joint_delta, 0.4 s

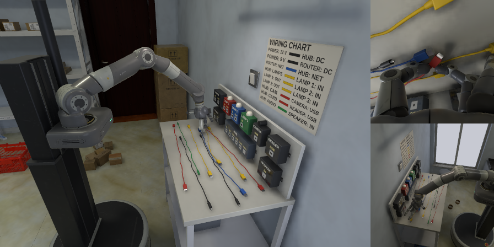R joints -42 65 -16 68 -4 47 -53, 692 362 3, 21 -4 -98, 32 95 3, 9, tips 0 -17 155, 30 124 158, 0 16 155, -30 120 160. Torso joints 780. Camera 507 -860 671, 4 89 -45, 100 -4 -1

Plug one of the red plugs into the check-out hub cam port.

R497487497507494510498491t500511496i500490508m500486495r500487509
